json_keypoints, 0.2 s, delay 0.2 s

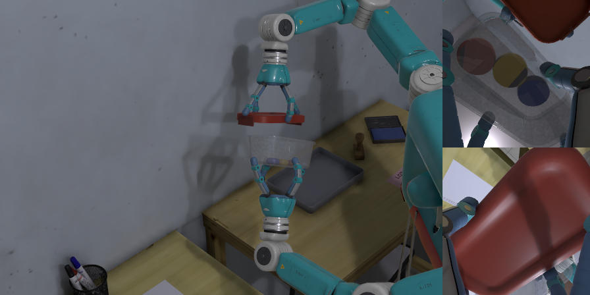R 413 -332 409, 12 49 -86, -65 70 30, 94, tips 0 -56 123, 92 0 112, 0 51 123, -92 0 112. L 415 -167 389, -15 -63 76, 66 -64 -40, 70, tips 0 40 123, 80 0 120, 0 -44 123, -85 0 117. Camera 597 1179 1402, -3 -81 -58, -100 7 -5
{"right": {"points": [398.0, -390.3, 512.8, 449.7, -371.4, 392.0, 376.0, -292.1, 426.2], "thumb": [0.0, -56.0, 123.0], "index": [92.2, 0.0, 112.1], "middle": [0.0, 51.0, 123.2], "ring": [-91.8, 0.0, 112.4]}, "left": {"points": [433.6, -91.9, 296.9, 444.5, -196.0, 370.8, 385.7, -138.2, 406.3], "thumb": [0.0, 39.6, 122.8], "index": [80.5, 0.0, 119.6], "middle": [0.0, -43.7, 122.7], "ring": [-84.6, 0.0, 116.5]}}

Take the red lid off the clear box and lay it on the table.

{"right": {"points": [415.7, -452.3, 462.6, 458.2, -445.1, 340.2, 394.9, -372.7, 362.2], "thumb": [0.0, -24.9, 119.0], "index": [87.2, 0.0, 116.1], "middle": [0.0, 7.0, 111.2], "ring": [-85.0, 0.0, 117.3]}, "left": {"points": [433.6, -91.8, 297.1, 439.6, -191.1, 373.9, 390.6, -143.0, 403.6], "thumb": [0.0, 10.0, 111.9], "index": [77.0, 0.0, 121.4], "middle": [0.0, -0.6, 105.7], "ring": [-79.0, 0.0, 119.6]}}
